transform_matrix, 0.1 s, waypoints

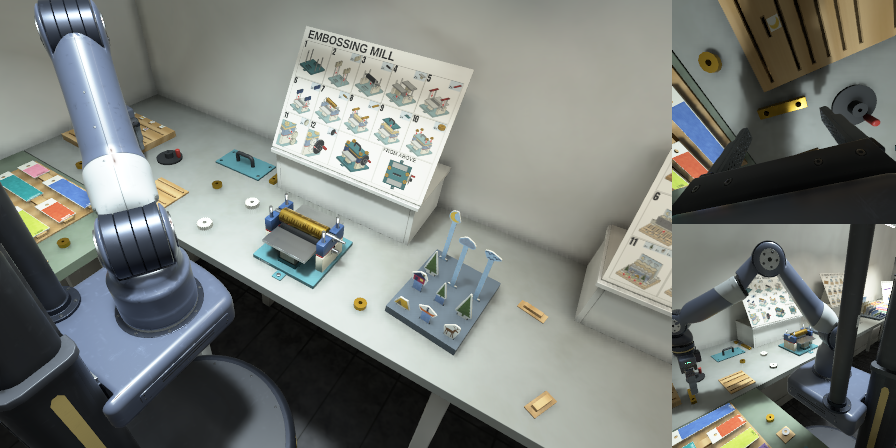R 332 473 50, 0 -1 -100, 99 -12 0, 100. Base. Camera -202 -535 702, 65 38 -66, 54 -84 5
matrix: 0.121 0.993 0.000 0.332 0.993 -0.121 -0.008 0.473 -0.008 0.001 -1.000 0.050; gripper: 0.100
base: 0.000 0.000 0.000

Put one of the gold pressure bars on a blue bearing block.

matrix: 0.121 0.993 0.001 0.333 0.993 -0.121 0.001 0.480 0.001 0.001 -1.000 0.040
